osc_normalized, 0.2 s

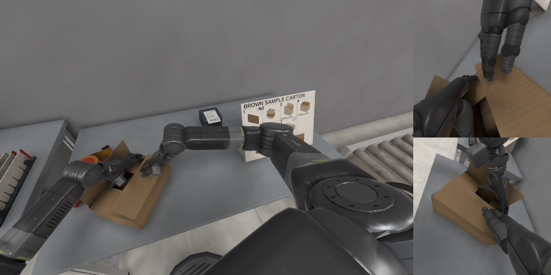R 430 -87 137, -15 -13 -98, 73 65 -20, 29, tips 56 104 74, 27 144 96, 5 151 104, -17 142 101, -39 123 85. L 530 37 90, 3 -1 -100, -67 74 -3, 96, tips -27 20 106, 24 -133 108, 5 -148 107, -17 -139 103, -31 -110 98. Base. Head -32 46. Camera 60 -43 701, 59 -37 -72, -53 -85 0

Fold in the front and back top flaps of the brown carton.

[0.015, 0.009, -0.097, 0.000, 0.000, 0.000, 0.39, 0.000, 0.000, 0.000, 0.000, 0.000, 0.000, 0.003, 0.022, -0.032, 0.000, 0.000, 0.000, 0.000, 0.000, 0.000, 0.007, -0.006, 0.217, -0.005, 0.005, -0.006, -1.00, 0.000, 0.000, 0.000, 0.000, 0.000, 0.000, 0.000, 0.000, 0.000, 0.000, 0.000, 0.000, 0.000, 0.000, 0.000, 0.000, 0.000, 0.000, 0.000, 0.000]
